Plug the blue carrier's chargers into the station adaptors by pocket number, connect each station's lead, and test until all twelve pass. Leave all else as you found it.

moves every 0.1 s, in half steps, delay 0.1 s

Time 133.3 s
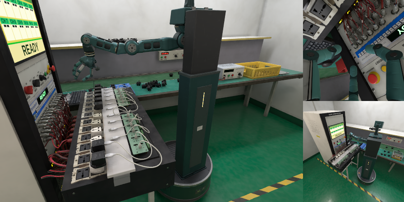C524 R377569508440577478437438453060t500462652i533519652m467519652e464528526

B557500504
B551500503
B540500503
B527500502
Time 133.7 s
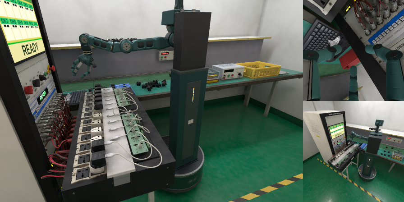C524 R367570526441577477438438452060t500462652i533519652m467519652e454528545

hold
hold
hold
hold
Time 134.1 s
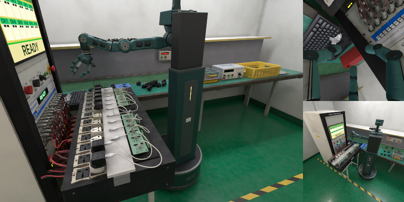C524 R366569527441577477438438452060t500462652i533519652m467519652e452528547

hold
hold
hold
hold
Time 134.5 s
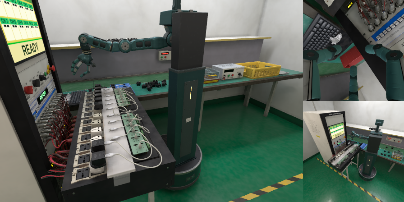C524 R366570528441577477438438452060t500462652i533519652m467519652e452528547

hold
hold
hold
R496504517497510499500
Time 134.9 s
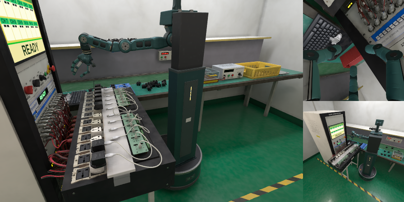C524 R366569528441577477438438452060t500462652i533519652m467519652e452528547

R493510533493522500500
R489518561487540499500
R485520588483556499500
R486522611477568498500
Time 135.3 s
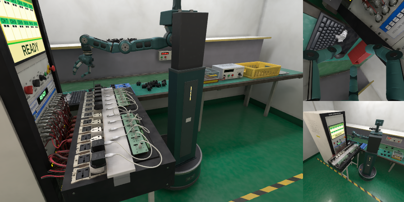C524 R364573540436576488428435476060t500462652i533519652m467519652e452531553

R490520622476578496500
R501516628475582495500
R510512627474584493500
R520510627473586491500
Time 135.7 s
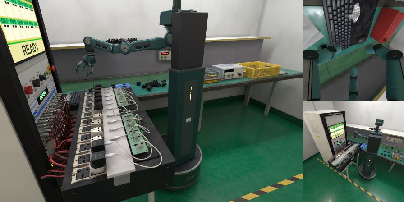C524 R363576567439578511428439532060t500462652i533519652m467519652e451532566

R529510627474586488500
R540514622473586487500
R550518615471588485500
R561530606469590482500
